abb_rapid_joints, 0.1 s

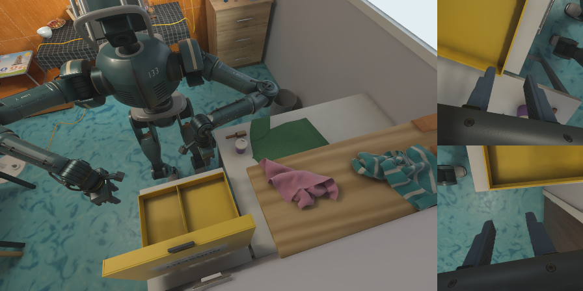R joints 120 42 -124 107 108 -68 -43, 452 -186 1015, 4 5 -100, 99 15 4, 41. L joints 76 51 -75 125 81 -94 -11, 386 171 987, 10 -4 -99, -99 -12 -9, 39. Torso joints 423. Base. Camera 760 145 1730, -49 11 -86, 27 96 -3
T_ROB_R: MoveAbsJ [120.1,41.5,-124.2,106.7,108.2,-68.3,-43.4], vmax, fine, tool0;
T_ROB_R: g_MoveTo 41.1;
T_ROB_L: MoveAbsJ [76.2,50.6,-75.1,124.5,80.5,-94.4,-11.4], vmax, fine, tool0;
T_ROB_L: g_MoveTo 38.6;
Set_torso [422.7];
Set_base [0.0,0.0,0.0];

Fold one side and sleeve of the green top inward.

T_ROB_R: MoveAbsJ [116.5,43.9,-123.3,109.6,103.4,-70.6,-40.8], vmax, fine, tool0;
T_ROB_L: MoveAbsJ [77.7,47.8,-75.2,119.9,84.8,-98.6,-10.5], vmax, fine, tool0;
